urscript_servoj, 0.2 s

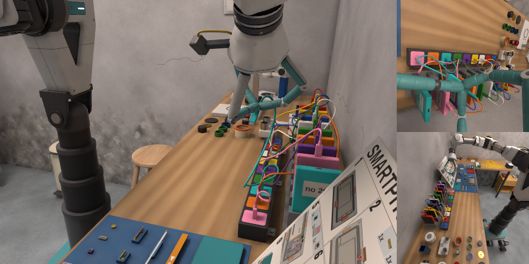R joints 103 62 -95 95 127 -75 -35, 586 -235 243, 0 60 -80, 42 73 55, 0, tips 0 -5 164, 6 1 168, -7 2 167. Torso joints 373. Base. Camera 611 -766 409, -23 90 -36, 97 25 -1
servoj([1.8051, 1.0759, -1.6650, 1.6574, 2.2178, -1.3005, -0.6143])
rq_move(255)
set_thumb([0.000, -0.005, 0.164])
set_index([0.006, 0.001, 0.168])
set_middle([-0.007, 0.002, 0.167])
set_torso([0.373])
set_base([0.000, 0.000, 0.0000])

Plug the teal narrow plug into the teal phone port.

servoj([1.7159, 0.9588, -1.6096, 1.3537, 2.3311, -1.3632, -0.9639])
set_thumb([0.000, -0.001, 0.162])
set_index([-0.007, -0.004, 0.160])
set_middle([0.005, -0.003, 0.160])
set_torso([0.372])
